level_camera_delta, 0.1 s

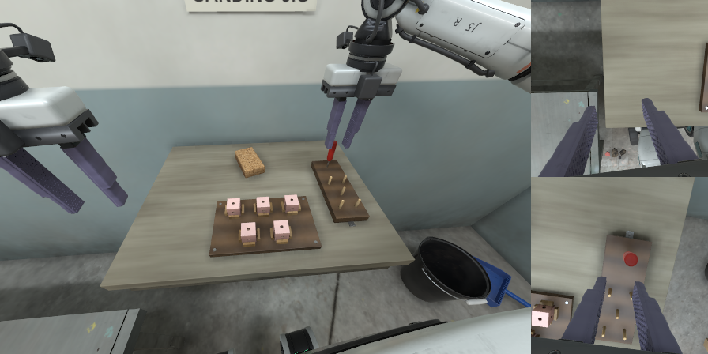R 181 245 379, 0 100 1, 100 0 9, 34. L -280 231 184, 0 100 0, 98 0 21, 57. Base. Head -12 44. Camera 369, 0 69 72, 100 0 0

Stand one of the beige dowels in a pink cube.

R494528467500501499488 L500500500 B500500500
